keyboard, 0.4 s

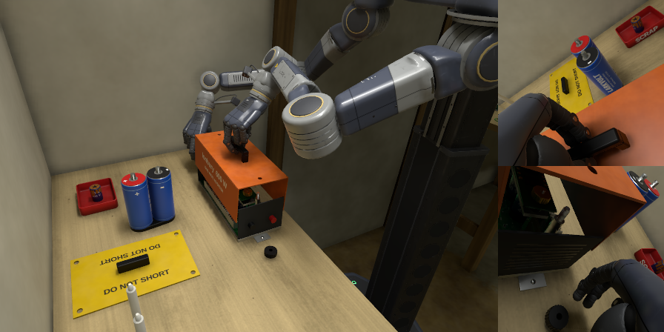R -144 554 999, -1 100 0, -31 0 -95, 44, tips 15 18 124, 23 76 125, 6 76 125, -10 40 66, -22 39 59. L -19 422 802, 0 100 0, 82 0 58, 6, tips 15 -35 125, 24 -55 126, 7 -56 125, -10 -42 57, -21 -41 52. Base. Camera 611, 1 51 86, 100 -3 0

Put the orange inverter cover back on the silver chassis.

L> a2 f30 x6
